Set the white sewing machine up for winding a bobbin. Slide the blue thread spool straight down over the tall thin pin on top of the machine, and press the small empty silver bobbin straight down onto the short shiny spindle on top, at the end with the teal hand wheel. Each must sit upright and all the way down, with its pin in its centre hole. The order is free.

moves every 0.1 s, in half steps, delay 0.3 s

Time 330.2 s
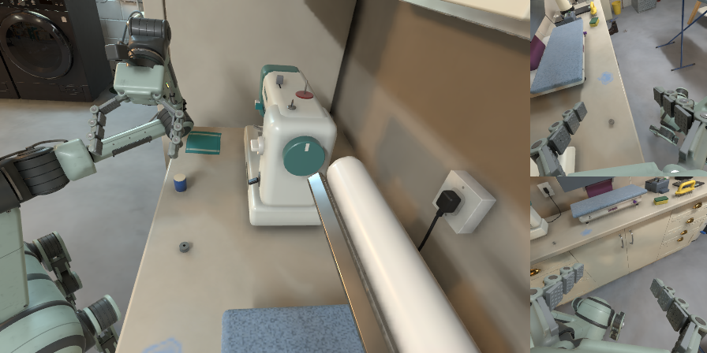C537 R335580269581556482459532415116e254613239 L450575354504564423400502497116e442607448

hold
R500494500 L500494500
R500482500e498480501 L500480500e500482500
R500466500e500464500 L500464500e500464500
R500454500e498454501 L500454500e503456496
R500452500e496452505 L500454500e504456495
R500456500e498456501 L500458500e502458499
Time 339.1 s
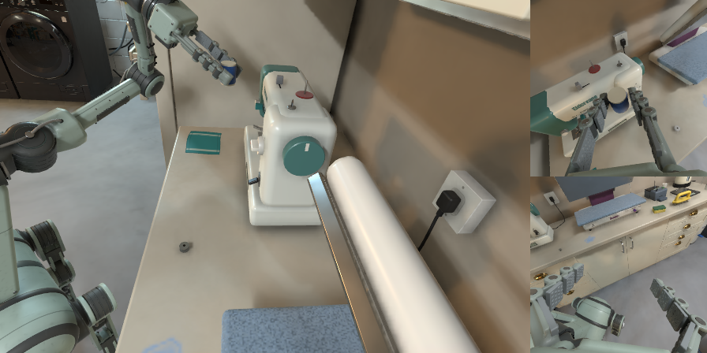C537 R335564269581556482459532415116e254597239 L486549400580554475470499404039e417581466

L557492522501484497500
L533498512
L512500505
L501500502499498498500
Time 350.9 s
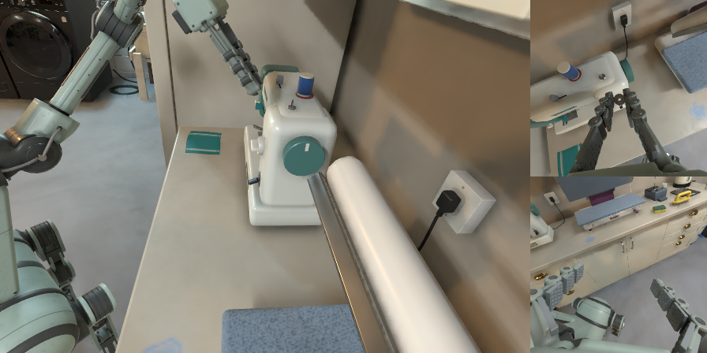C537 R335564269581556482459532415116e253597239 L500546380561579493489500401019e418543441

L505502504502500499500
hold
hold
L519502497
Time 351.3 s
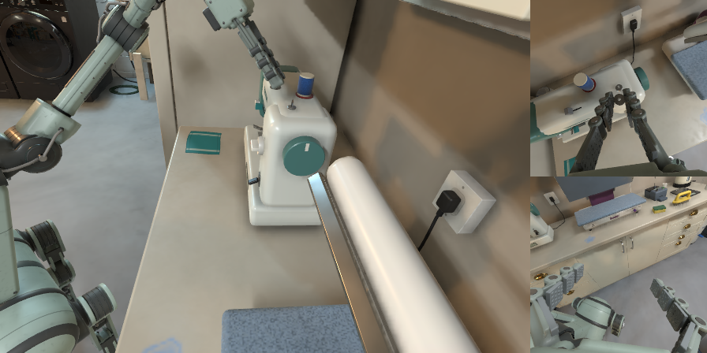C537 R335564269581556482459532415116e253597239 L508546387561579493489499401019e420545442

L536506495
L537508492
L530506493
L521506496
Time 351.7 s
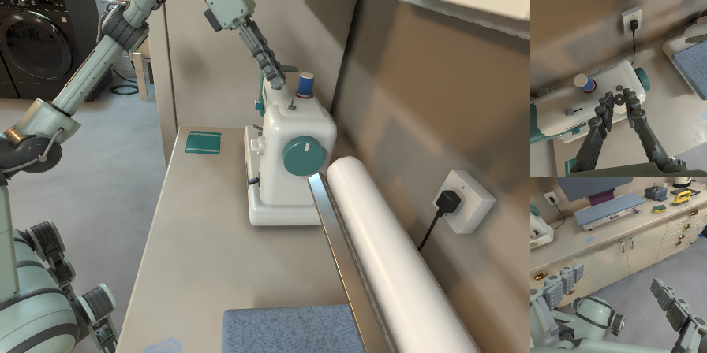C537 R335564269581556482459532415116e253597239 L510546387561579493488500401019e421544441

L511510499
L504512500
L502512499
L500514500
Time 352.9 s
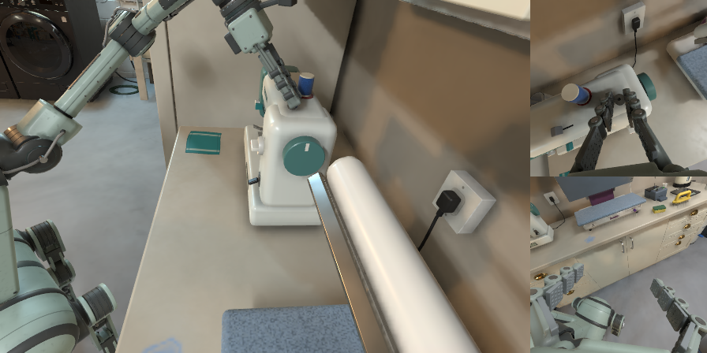C537 R335564269581556482459532415116e253597239 L517554386561579493489500401019e424547440

L500504500499500503510
L500502500499500503517
hold
L500500500
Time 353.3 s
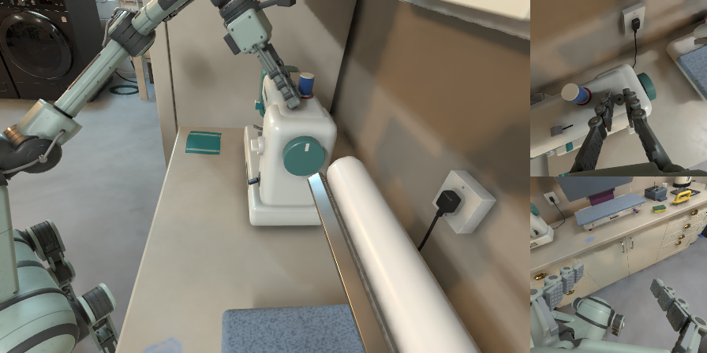C537 R335564269581556482459532415116e254597239 L517554386562578493489500401019e424547441

hold
hold
hold
L498498501
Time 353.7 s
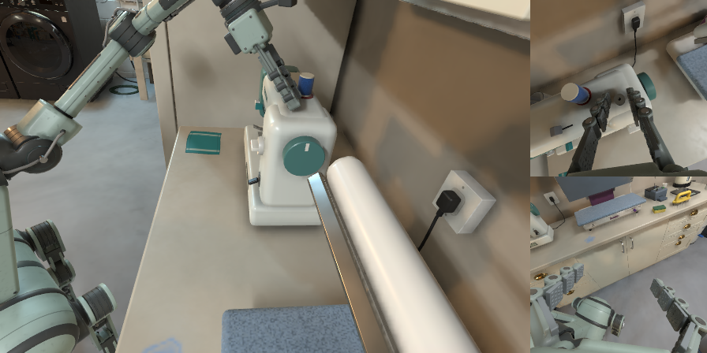C537 R335564269581556482459532415116e253597239 L517554386561579493489500401036e424547440

L485484501
L466466504
L442452505e478490509
L423448508e473492517
L412456512
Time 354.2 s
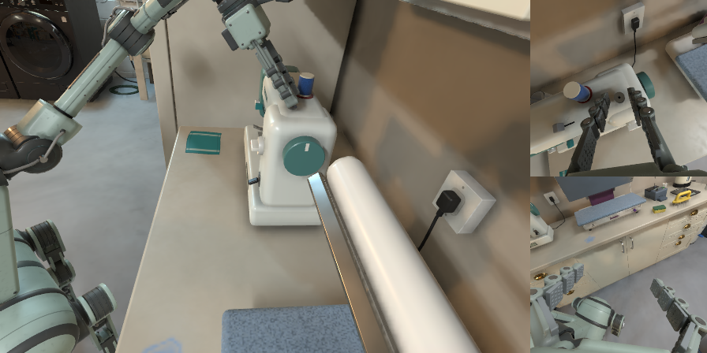C537 R335564269581556482459532415116e253597239 L515552386561579493488500401036e424546440

L405468513
L415480510
L437486508501500502500
L466494504
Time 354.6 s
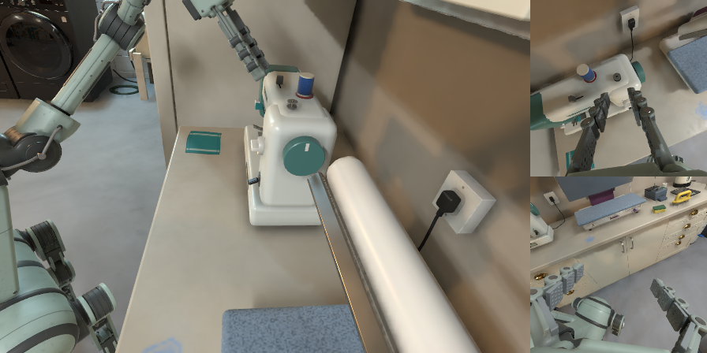C537 R335564269581556482459532415116e254597239 L497542388562578492488500401036e417545444

hold
hold
hold
hold
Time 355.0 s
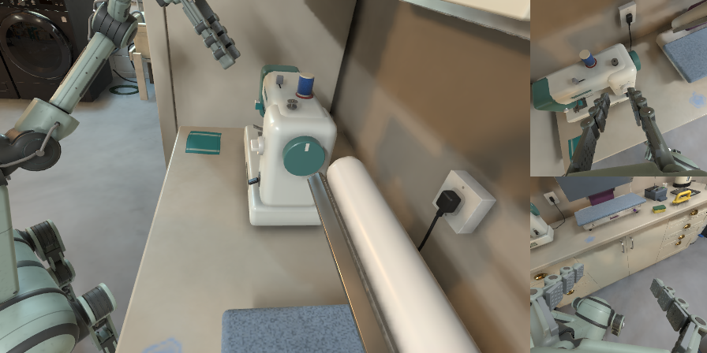C537 R335564269581556482459532415116e254597239 L485539389561579493488500401036e411545449

hold
L500500500
hold
hold
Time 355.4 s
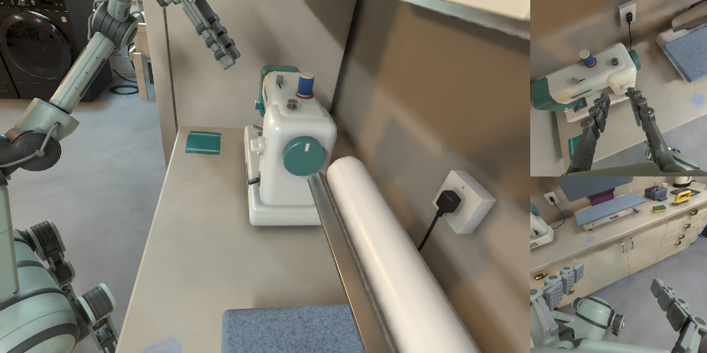C537 R335564269581556482459532415116e254597239 L486539389561579493488500401036e411545448

hold
hold
hold
hold
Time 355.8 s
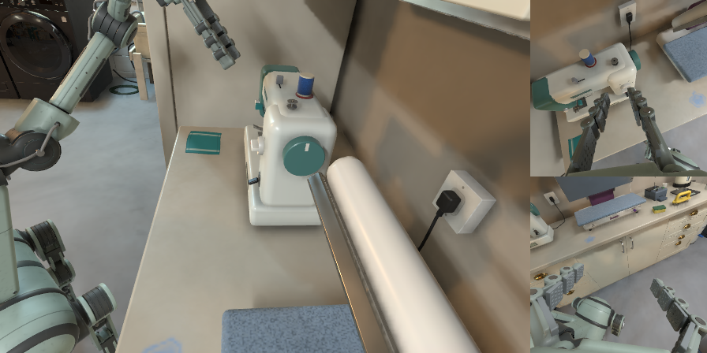C537 R335564269581556482459532415116e254597239 L486539389561579493488500401036e411545448

done
